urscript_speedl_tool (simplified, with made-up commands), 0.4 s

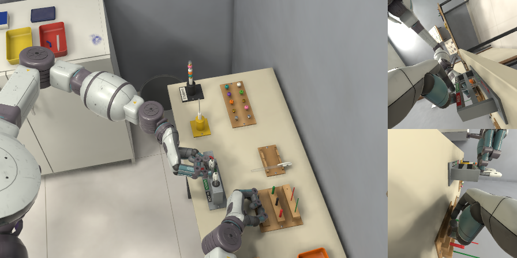R 161 1416 737, 81 52 29, -31 -5 95, 0, tips 24 46 134, 28 68 136, 9 54 93. L 1 1347 836, 96 12 -25, 24 11 96, 0, tips 21 -43 153, 24 -73 155, 9 -55 86. Base. Camera 2241, -3 81 59, 100 3 0

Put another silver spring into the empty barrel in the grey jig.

right: speedl(in_tool([0.000, 0.000, 0.000, 0.00, 0.00, 0.00]), a=5)
right: rq_move(254)
right: set_thumb([0.000, 0.006, -0.001])
right: set_index([0.000, -0.005, -0.003])
right: set_middle([0.002, 0.001, -0.002])
left: speedl(in_tool([0.000, 0.000, 0.000, 0.00, 0.00, 0.00]), a=5)
left: rq_move(244)
left: set_thumb([-0.001, 0.011, 0.000])
left: set_index([-0.003, -0.010, 0.000])
left: set_middle([0.000, 0.001, 0.007])
set_base([0.000, 0.000, 0.000])
